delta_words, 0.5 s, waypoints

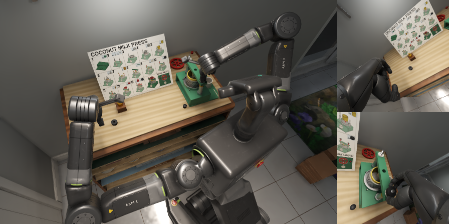R 186 764 721, 0 100 0, 30 0 95, 28, tips 15 25 124, 24 67 126, 6 69 126, -10 42 56, -22 42 51. L -252 658 416, 0 100 0, 41 -1 -91, 21, tips 17 -22 107, 17 -72 108, 6 -43 74, -10 -40 66, -22 -39 60. Base. Camera 977, 1 83 55, 100 -1 0

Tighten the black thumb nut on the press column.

R right 2 near 1 ccw 55 open 9t499495500i500505500m500505500r500500500l500500500 L right 1 open 1t500500500i500500500m500500500r500500500l500500500 B500500500
